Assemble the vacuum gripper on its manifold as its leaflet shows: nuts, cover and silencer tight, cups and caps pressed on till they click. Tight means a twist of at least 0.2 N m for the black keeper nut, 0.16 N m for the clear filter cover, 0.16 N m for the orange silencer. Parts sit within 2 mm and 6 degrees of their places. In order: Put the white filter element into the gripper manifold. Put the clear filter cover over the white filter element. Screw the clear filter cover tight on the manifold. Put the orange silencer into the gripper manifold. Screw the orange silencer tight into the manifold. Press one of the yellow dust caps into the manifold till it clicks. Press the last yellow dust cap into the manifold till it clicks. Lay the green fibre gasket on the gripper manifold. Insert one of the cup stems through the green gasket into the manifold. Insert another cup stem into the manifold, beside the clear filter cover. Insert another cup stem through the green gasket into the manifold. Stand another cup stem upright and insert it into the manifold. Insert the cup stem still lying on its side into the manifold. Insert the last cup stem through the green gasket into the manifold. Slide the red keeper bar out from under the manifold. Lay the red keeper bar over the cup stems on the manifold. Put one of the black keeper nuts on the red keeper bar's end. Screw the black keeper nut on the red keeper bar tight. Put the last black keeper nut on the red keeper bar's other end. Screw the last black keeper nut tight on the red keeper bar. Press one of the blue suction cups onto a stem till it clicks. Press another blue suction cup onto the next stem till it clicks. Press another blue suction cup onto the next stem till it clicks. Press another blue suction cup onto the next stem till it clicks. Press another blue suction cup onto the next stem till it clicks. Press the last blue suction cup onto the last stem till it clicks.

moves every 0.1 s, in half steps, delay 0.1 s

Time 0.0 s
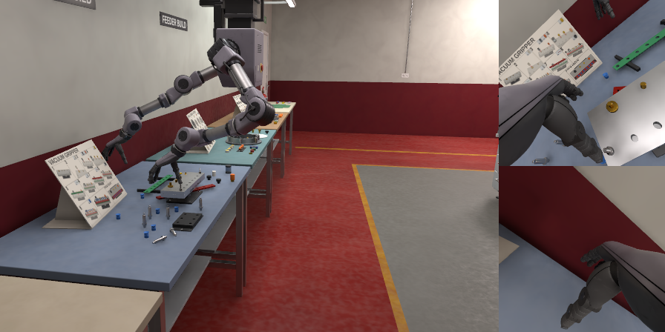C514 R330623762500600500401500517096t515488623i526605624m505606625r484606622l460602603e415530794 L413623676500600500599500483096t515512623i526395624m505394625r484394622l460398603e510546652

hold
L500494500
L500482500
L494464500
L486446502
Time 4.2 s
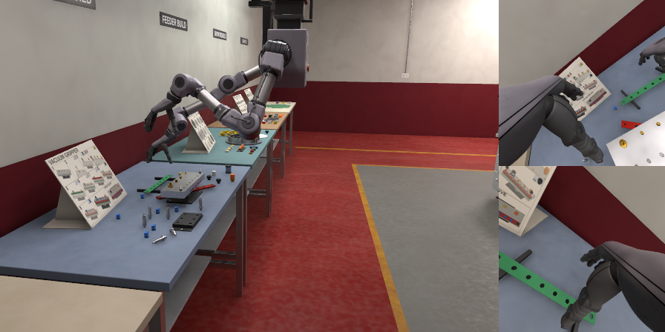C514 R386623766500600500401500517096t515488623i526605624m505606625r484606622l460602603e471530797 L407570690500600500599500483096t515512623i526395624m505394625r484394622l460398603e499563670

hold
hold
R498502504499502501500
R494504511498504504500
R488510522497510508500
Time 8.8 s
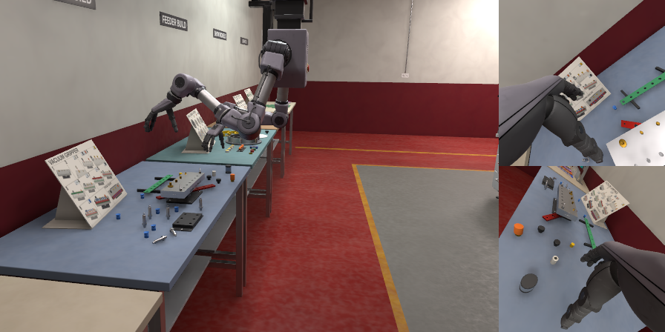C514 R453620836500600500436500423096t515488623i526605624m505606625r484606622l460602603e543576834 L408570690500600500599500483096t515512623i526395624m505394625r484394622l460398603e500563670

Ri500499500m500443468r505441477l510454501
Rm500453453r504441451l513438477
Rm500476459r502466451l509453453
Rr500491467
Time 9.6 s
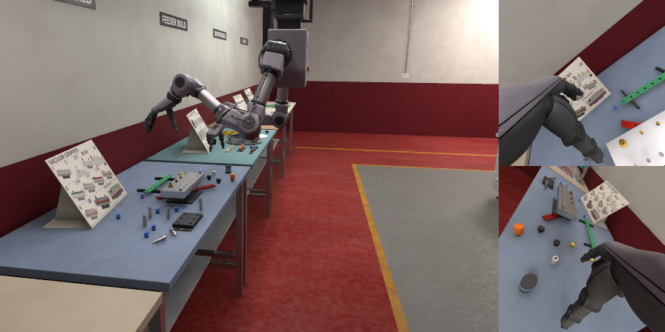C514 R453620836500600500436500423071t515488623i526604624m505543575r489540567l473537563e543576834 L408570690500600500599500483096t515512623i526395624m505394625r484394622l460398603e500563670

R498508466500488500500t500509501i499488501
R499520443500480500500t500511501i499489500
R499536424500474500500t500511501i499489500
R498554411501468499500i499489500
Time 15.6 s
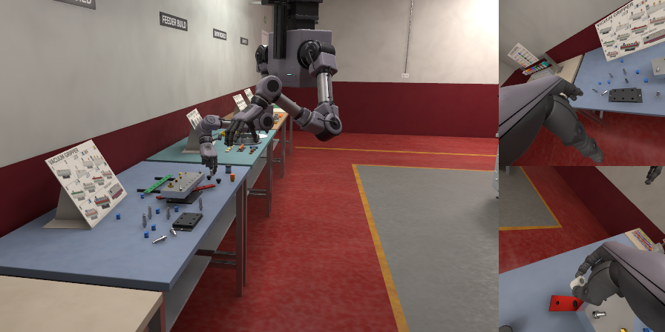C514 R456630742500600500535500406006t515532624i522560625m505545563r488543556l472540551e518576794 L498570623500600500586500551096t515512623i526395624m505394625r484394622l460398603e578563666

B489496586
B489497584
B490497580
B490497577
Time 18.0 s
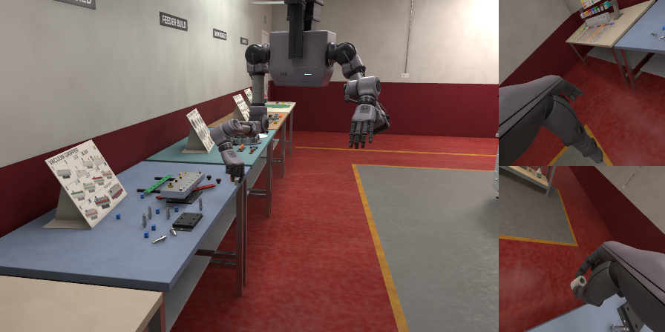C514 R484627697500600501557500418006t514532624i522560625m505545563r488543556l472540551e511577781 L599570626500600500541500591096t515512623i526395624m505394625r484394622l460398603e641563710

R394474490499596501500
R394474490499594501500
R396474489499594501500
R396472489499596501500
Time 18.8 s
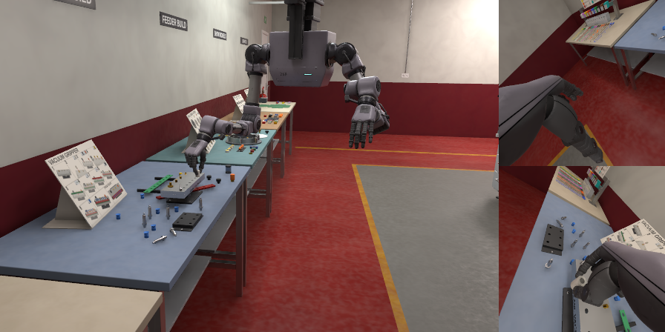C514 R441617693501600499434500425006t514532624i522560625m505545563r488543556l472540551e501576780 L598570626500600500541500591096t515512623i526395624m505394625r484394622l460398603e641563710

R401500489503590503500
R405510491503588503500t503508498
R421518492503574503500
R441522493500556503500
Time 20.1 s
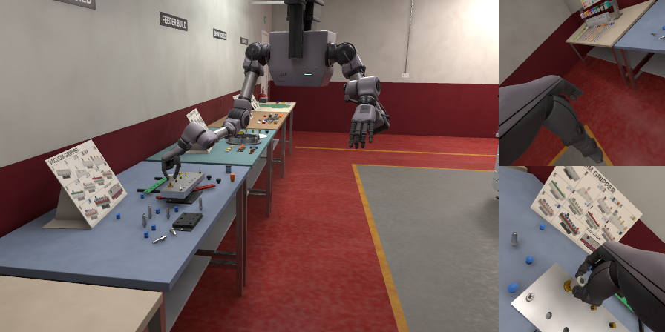C514 R415622690500600500400500500006t515532624i522560625m505545563r488543556l472540551e487567757 L599570626500600500541500591096t515512623i526395624m505394625r484394622l460398603e641563710

R494504497
R497504500
R499504499
R499504499
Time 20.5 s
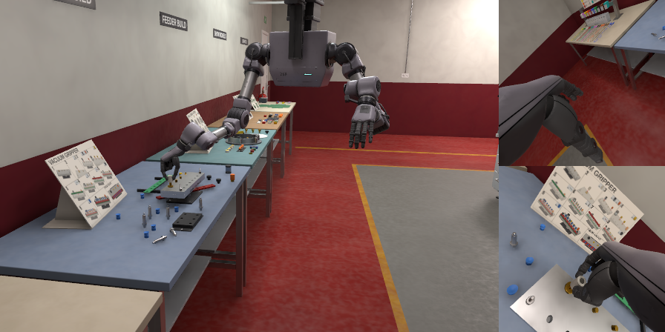C514 R414623690500600500400500500006t515532624i522560625m505545563r488543556l472540551e486566756 L599570626500600500541500591096t515512623i526395624m505394625r484394622l460398603e641563710

R500506500
hold
R500506500
R500506500
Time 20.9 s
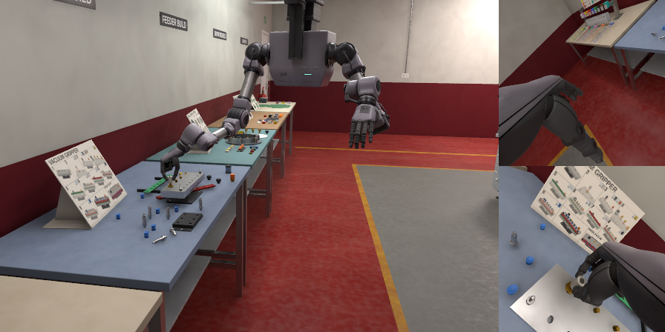C514 R414623689500600500400500500006t515532624i522560625m505545563r488543556l472540551e486566756 L599570626500600500541500591096t515512623i526395624m505394625r484394622l460398603e641563710

R500506500
R500506500
R500510500
R500512500
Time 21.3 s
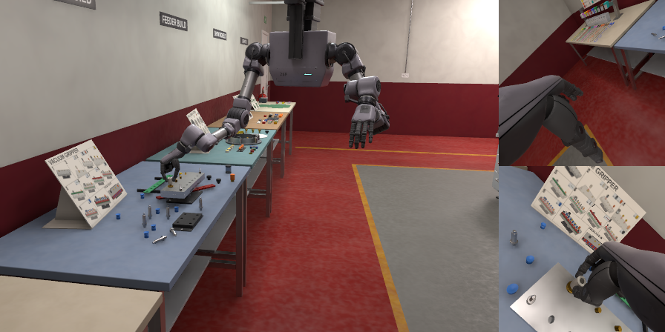C514 R414625689500600500400500500006t515532624i522560625m505545563r488543556l472540551e486566756 L599570626500600500541500591096t515512623i526395624m505394625r484394622l460398603e641563710

R500512500
hold
hold
R500500500
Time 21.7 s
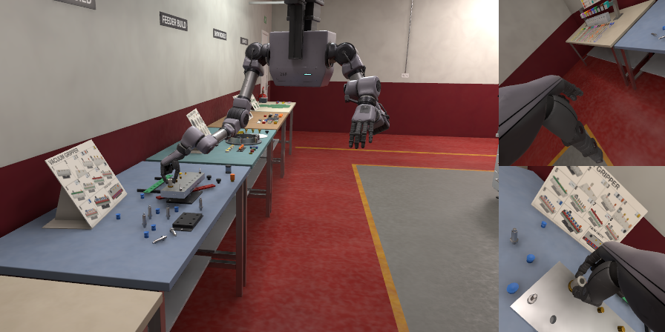C514 R414627689500600500400500500006t515532624i522560625m505545563r488543556l472540551e486566756 L599570626500600500541500591096t515512623i526395624m505394625r484394622l460398603e641563710

hold
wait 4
R500500500500498500500t501506499i500494498
R500500500500496500500t500502500i500498500
R499500501500496500500t500499500i500501500
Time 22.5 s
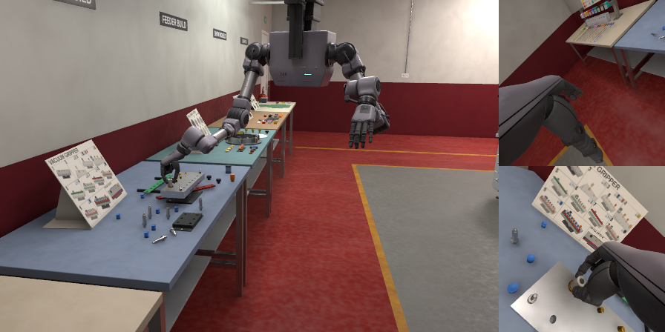C514 R414627689500600500400500499007t515531624i522560625m505545563r488543556l472540551e486566756 L599570626500600500541500591096t515512623i526395624m505394625r484394622l460398603e641563710

R499500501500496500500
R500500500500494500500t500499500i500501500
R500500500500494500500i500501500
R500500500500496500500t500497500i500504500
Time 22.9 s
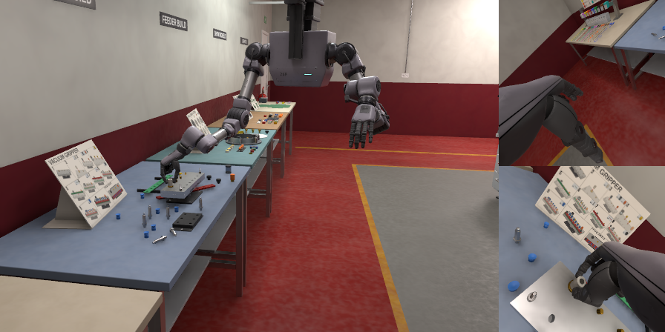C514 R414626689500600500400500495009t515529624i522561626m505545563r488543556l472540551e486566756 L599570626500600500541500591096t515512623i526395624m505394625r484394622l460398603e641563710

R500500500500496500500t500496500
R501494501t500497500i500504500m500500501
R500486506500500500500t501500500i500501500m500499505r500498505l500499504
R499474523500506500500t500497500i500504500m500499506r500499505
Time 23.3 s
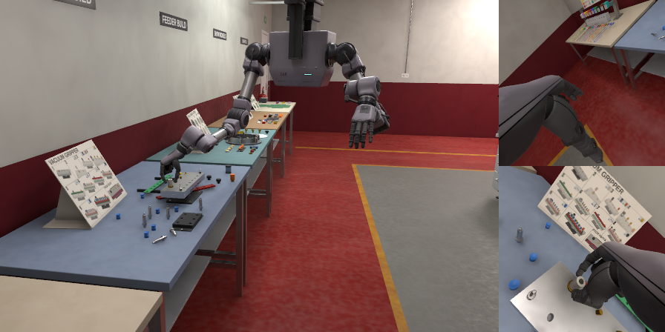C514 R414626690500600500400500493014t515526624i522565625m505545563r488543556l472540551e486567757 L599570626500600500541500591096t515512623i526395624m505394625r484394622l460398603e641563710

R500468547500512500500t500494500i500507500m500500506r500499505l500499504
R502468581500522500500t500490500i501510500m500500506r500499506l500499505
R503470608500530500500t500493500m500499505
R501474626500534500500m500499504l500499504
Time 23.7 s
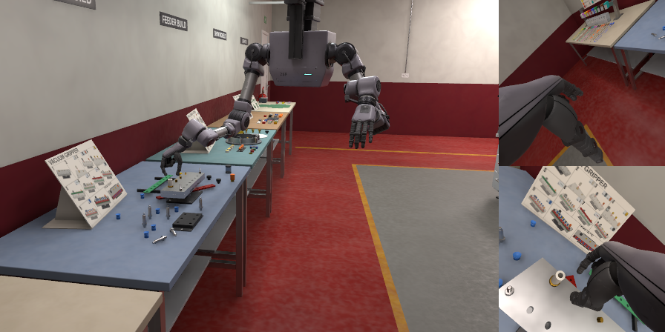C514 R414619702500600500400500504025t515519624i523574625m505544571r489540563l473538557e487570765 L599570626500600500541500591096t515512623i526395624m505394625r484394622l460398603e641563710

R504478629501536499500
R514484628501538499500t500499500r500500501
R527494621501536499500
R544506621501538499500
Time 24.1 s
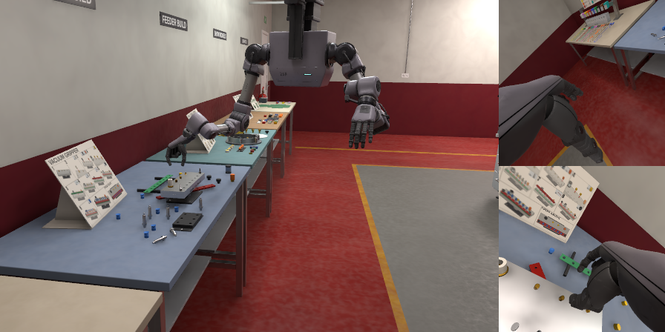C514 R416615727500600499404500529028t515517624i523576625m505543574r489540566l473538560e486574786 L598570626500600500541500591096t515512623i526395624m505394625r484394622l460398603e641563710

R557516617501538499500
R565522618501538499500
R566524616501538499500
R568524618503538500500
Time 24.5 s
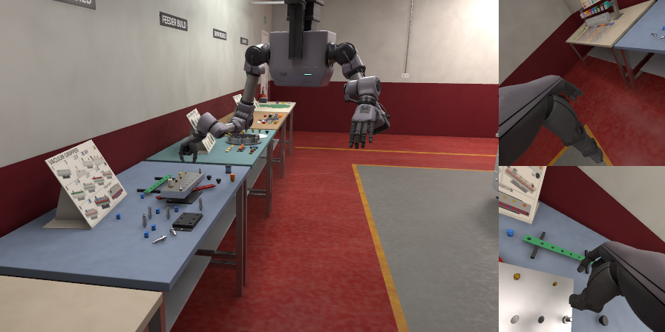C514 R428618752500600499415500553028t515517624i523576625m505543574r489540566l473538560e492575806 L599570626500600500541500591096t515512623i526395624m505394625r484394622l460398603e641563710

R569524616501538499500
R572524619501538499500
R571524621501538499500
R568524618501538499500
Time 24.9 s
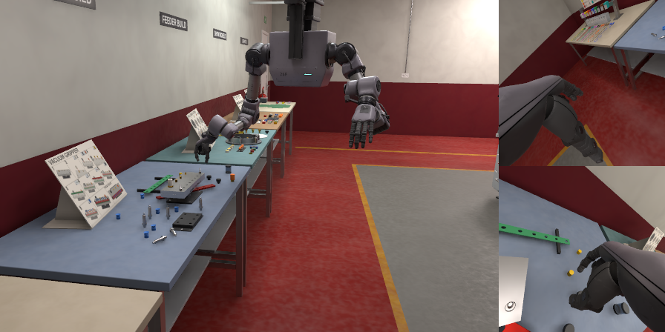C514 R442623776500600500432500573028t515517624i523576625m505543574r489540566l473538560e500570825 L599570626500600500541500591096t515512623i526395624m505394625r484394622l460398603e641563710

R571526618500540500500
R571524618500540500500
R568522615501538499500
R566522616501536499500
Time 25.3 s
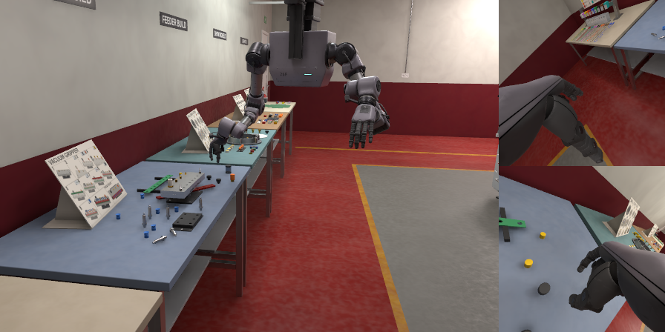C514 R456628800499600499455500589028t515517624i523576625m505543574r489540566l473538560e508561843 L599570626500600500541500591096t515512623i526395624m505394625r484394622l460398603e641563710

R565524612501536499500
R556526593500530500500
R544526572500524500500
R529522547500516497500
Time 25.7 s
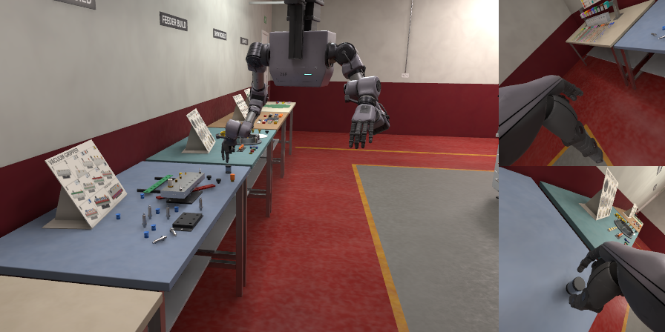C514 R469633821499600500477500597028t515517624i523576625m505543574r489540566l473538560e514549856 L599570626500600500541500591096t515512623i526395624m505394625r484394622l460398603e641563710

R514516523
R503508506500502500500
R501504501
hold
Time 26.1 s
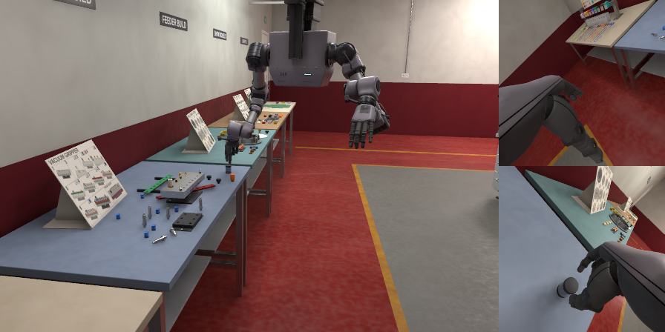C514 R472636825500600500482500598028t515517624i523576625m505543574r489540566l473538560e515546858 L598570626500600500541500591096t515512623i526395624m505394625r484394622l460398603e641563710

hold
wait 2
R499506499
R499514499
R500526500
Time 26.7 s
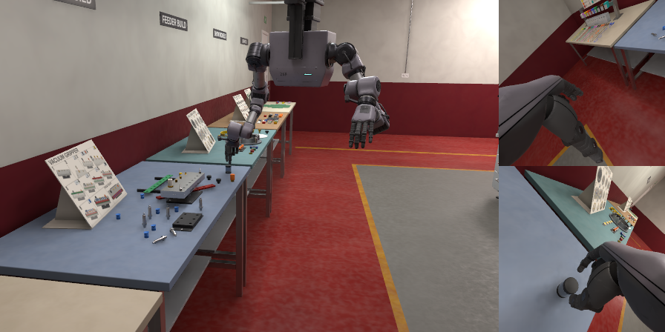C514 R472636825500600500482500598028t515517624i523576625m505543574r489540566l473538560e515546858 L599570626500600500541500591096t515512623i526395624m505394625r484394622l460398603e641563710

R499534501t500502500i500499500
R499530501t500506500i499495500
R500520500t500509500i499492500
R500510500t500507500i499490500
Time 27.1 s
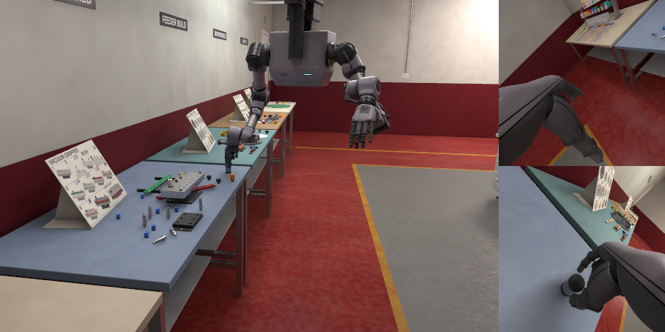C514 R471642825500600500482500598026t515519624i523575625m505543574r489540566l473538560e516549855 L599570626500600500541500591096t515512623i526395624m505394625r484394622l460398603e641563710

Rt501504499i500496499r500500499l500500499
Rt501510498i499491498m500500497r500500497l500500498
Rt502518495i499485495l500500497
Ri499484495m500500497r500500497
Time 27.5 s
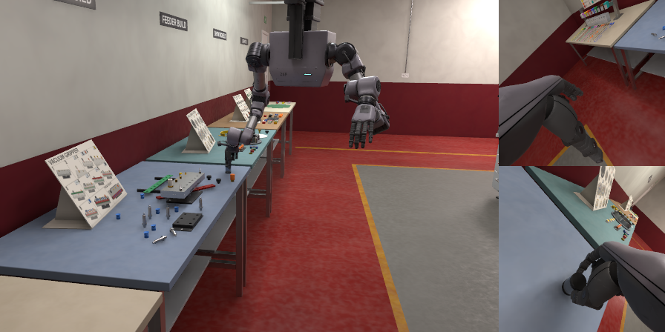C514 R471643825500600500482500598017t515524624i522568625m505544573r489540565l473538559e516550854 L598570626500600500541500591096t515512623i526395624m505394625r484394622l460398603e641563710

Rt502518496i499483495m500500497r500500497l500500498
Rt503517496m500500497l500500498
Rm500500497r500500497l500500498
Rm500500497r500501497l500500498
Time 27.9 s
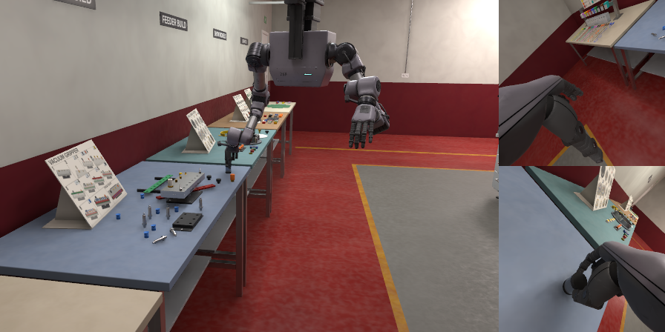C514 R471643825500600500482500598014t513526624i522567625m505544569r489540561l473538556e516550854 L599570626500600500541500591096t515512623i526395624m505394625r484394622l460398603e641563710

R500500503
Rm500500497r500501497l500501498
hold
hold
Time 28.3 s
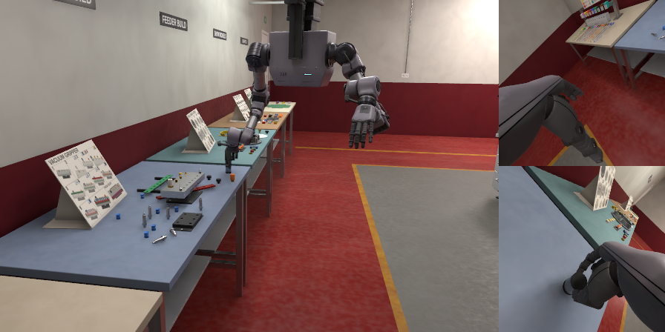C514 R471643826500600500482500598014t513526624i522567625m505544566r488541558l473538554e516550855 L599570626500600500541500591096t515512623i526395624m505394625r484394622l460398603e641563710

R499492496500498500500t504517495m500501498r500501499l500501498
R496484487500492500500
R485474467500478500500
R476468443500464500500
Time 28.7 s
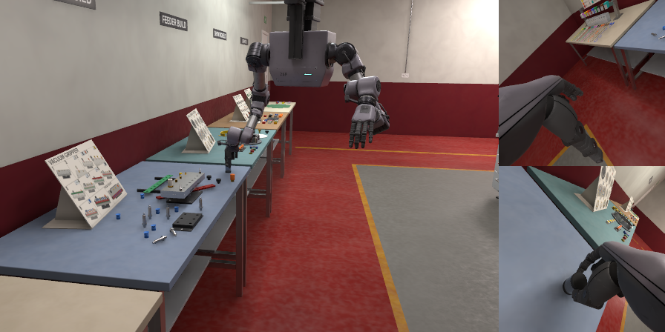C514 R471642825500600500480500598015t514527624i522567625m505544563r488542556l472539551e516549855 L599570626500600500541500591096t515512623i526395624m505394625r484394622l460398603e641563710

R464460416500448500500
R456458396500434500500
R450458387500428500500
R450456384500426500500
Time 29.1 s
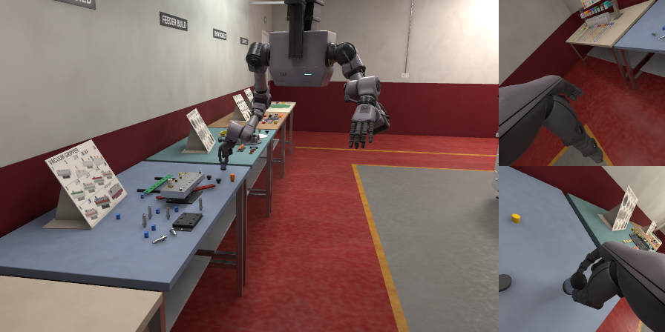C514 R464634809500600500448500585015t514527624i522568625m505545563r488542556l472539551e518554850 L599570626500600500541500591096t515512623i526395624m505394625r484394622l460398603e641563710

R449456383499426501500
R450458384499426501500
R448458381499424501500
R448456381499424501500
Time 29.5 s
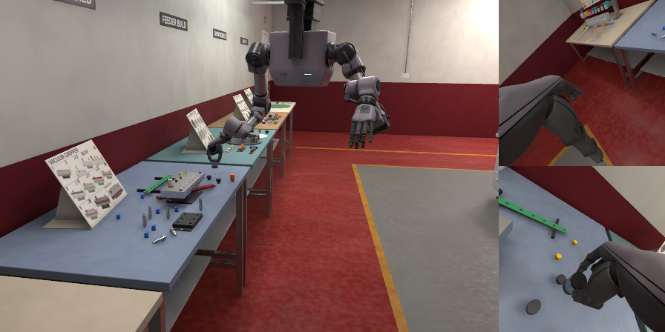C514 R455626788501600500415500553015t514527624i522568625m505545563r488542556l472539551e517561842 L599570626500600500541500591096t515512623i526395624m505394625r484394622l460398603e641563710

R448456381499424501500
R449456380499424499500
R449458383499426499500
R449456383497426500500
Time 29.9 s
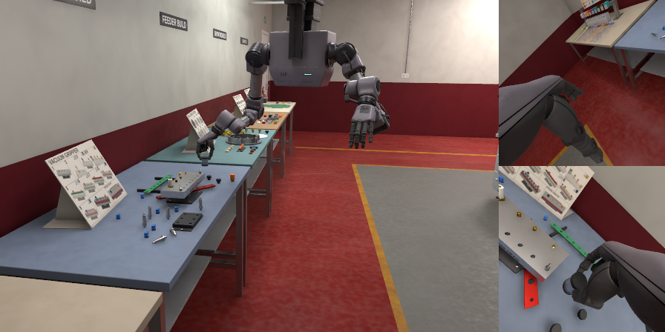C514 R443616761500600501400500495015t514527624i522568625m505545563r488542556l472539551e505566835 L599570626500600500541500591096t515512623i526395624m505394625r484394622l460398603e641563710

R448454378497424500500t505517495r500501500l500501500
R449456380499426499500
R450466384499428499500
R452478386499430499500
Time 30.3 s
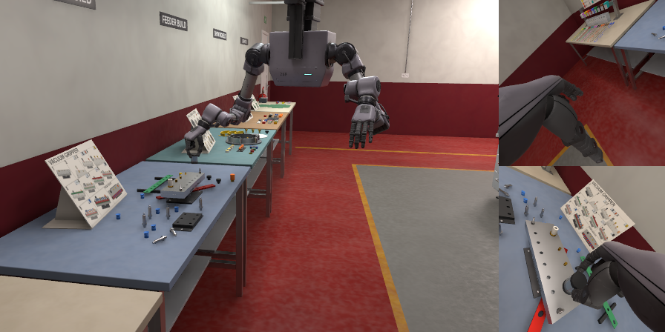C514 R434608739500600501413500451015t515527624i522568625m505545563r488543556l472540551e486567825 L599570626500600500541500591096t515512623i526395624m505394625r484394622l460398603e641563710

R451494381499428499500
R451508379497428500500
R451520381497428500500
R453526384499430499500
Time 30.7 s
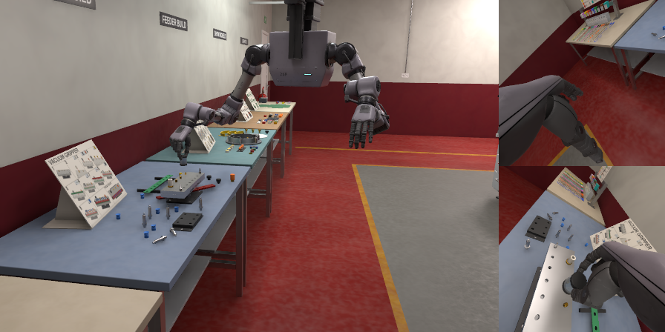C514 R422605713500600501453501412015t515527624i522568625m505545563r488543556l472540551e471568805 L598570626500600500541500591096t515512623i526395624m505394625r484394622l460398603e641564710

R460528400499442499500
R471528423499456499500
R484526454499472499500
R494518476497486500500
